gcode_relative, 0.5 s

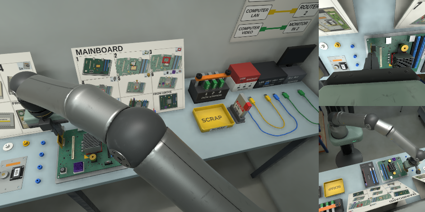R 548 477 76, 0 0 -100, 0 -100 0, 1. Base. Camera 135 258 668, 60 -20 -78, -24 -97 6

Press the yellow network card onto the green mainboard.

G91 G1 X0.5 Y0.2 Z-13.2 A0.0 B0.0 C0.0 S0.2
